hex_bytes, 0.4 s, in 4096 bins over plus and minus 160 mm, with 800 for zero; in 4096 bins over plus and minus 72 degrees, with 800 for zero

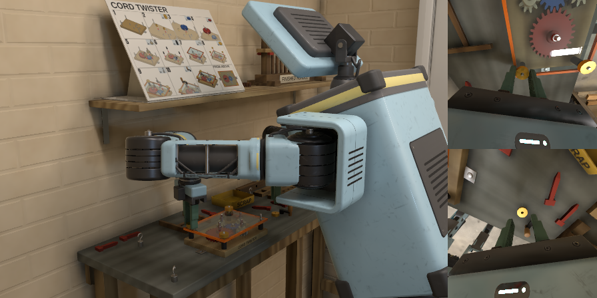R 168 474 1451, 0 100 0, -10 0 99, 36. L -100 474 1233, 0 100 0, 53 0 -85, 27. Base. Camera 540, 0 21 98, 100 1 0

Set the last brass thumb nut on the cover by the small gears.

800800800800800800AD27F880B80880080095FD68800800800
